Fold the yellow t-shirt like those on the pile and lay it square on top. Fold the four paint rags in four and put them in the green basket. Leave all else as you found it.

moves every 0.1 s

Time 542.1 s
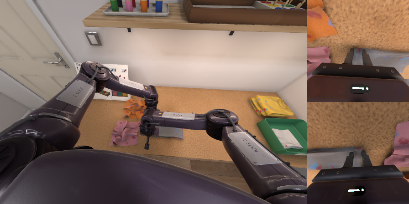C553 R502679316507597522400506505023e566583291 L504679335504597478600495495023e450561329

R503502499
R503502499500500501495 L503501498500500500496
hold
R503502499500500501495 L503501499500500500495
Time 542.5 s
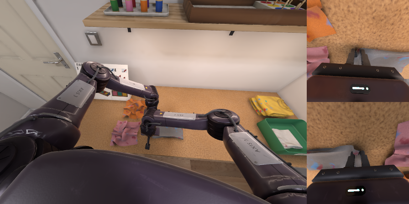C553 R503679316506597522400505505015e567583291 L505679335504597478600495494014e451561329

R504502499 L503501499
R504502499500500500495 L503501499500500500496
R504502499
R504502498500500500497 L503502499500500500497
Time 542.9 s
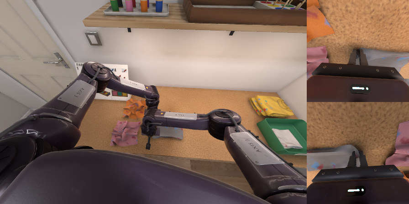C553 R504679316506597523400505505006e568583291 L506679335504597477600495494004e452561329

R505502498
R504502498500500500495 L502502499
R504502498 L503502499500500500495
R504502498 L504502499
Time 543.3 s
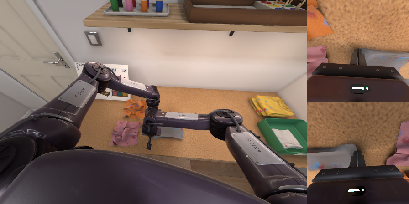C553 R504679317506597523400505505002e569583291 L507679335504597477600495494003e452561329

L504502499
R504502498
hold
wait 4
R503501497 L502501499
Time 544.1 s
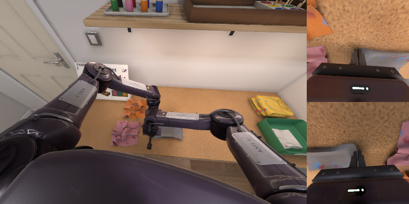C553 R505679317506597523400504505002e570583291 L507679335503597477600495494003e453562329

R503500497 L502499499
R503497497 L502497499
R503493497 L502493500501499500500
R503489497500500501500 L502488500
